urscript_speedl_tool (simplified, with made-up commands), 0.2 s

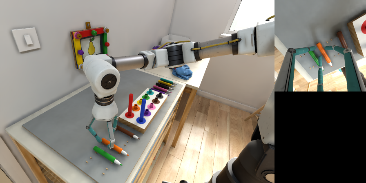R -79 489 363, 0 100 0, 100 0 1, 39, tips 0 -26 200, 23 13 199, -22 13 199. Base. Camera 529, 5 56 83, 100 -9 0

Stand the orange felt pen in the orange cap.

speedl(in_tool([0.001, -0.002, 0.003, 0.00, 0.00, 0.00]), a=5)
rq_move(198)
set_thumb([0.000, 0.000, 0.000])
set_index([0.000, 0.000, 0.000])
set_middle([0.000, 0.000, 0.000])
set_base([0.000, 0.000, 0.00])
